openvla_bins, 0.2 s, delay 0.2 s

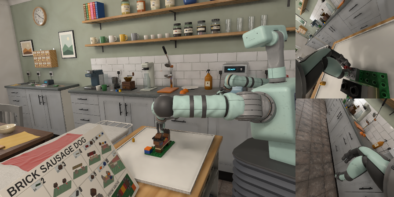R 510 33 1488, 3 97 24, -29 -22 93, 40, tips 13 13 104, 20 66 105, 5 66 105. L 79 209 1243, 8 97 24, 28 21 -94, 7, tips 12 -28 104, 20 -45 105, 5 -51 105. Base. Camera 1385, -6 -97 -22

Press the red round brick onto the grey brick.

128 128 128 128 128 128 129 128 128 128 128 128 128 128 128 128 127 121 126 128 127 128 33 128 128 128 128 128 128 128 128 128 128 128 128
